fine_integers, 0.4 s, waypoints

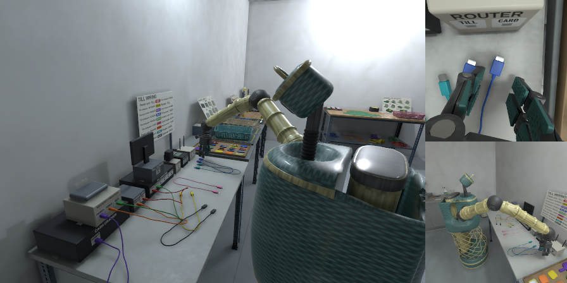R 899 -517 854, 9 0 -100, 0 -100 0, 47. Base. Camera -106 699 1474, 58 -76 -31, -79 -61 2
89865,-51720,85363,31373,47,1471,4729,0,0,0

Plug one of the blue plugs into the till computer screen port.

89924,-51452,85453,31370,49,1479,4730,-1,3,1
